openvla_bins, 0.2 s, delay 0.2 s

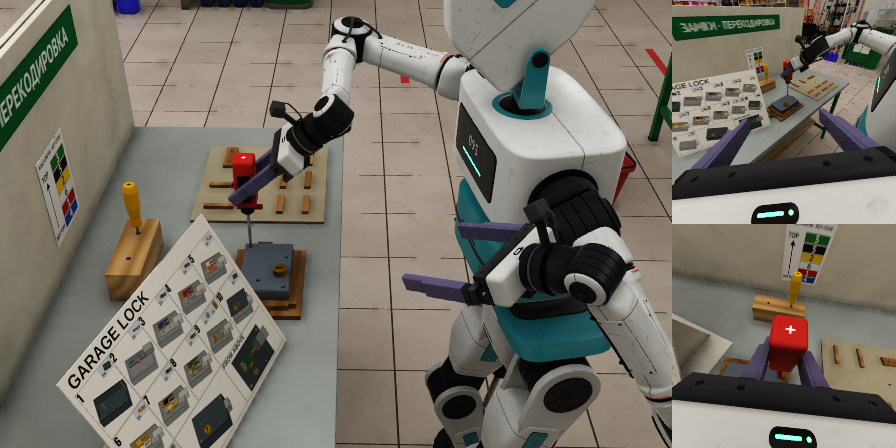R -197 -66 1539, -74 53 41, 1 -60 80, 42. L 157 48 1156, -64 -6 77, 67 -54 52, 128. Base. Camera 1043, 0 -81 -59

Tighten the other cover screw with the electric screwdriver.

128 128 128 128 128 128 63 128 128 128 128 128 128 255 128 128 128
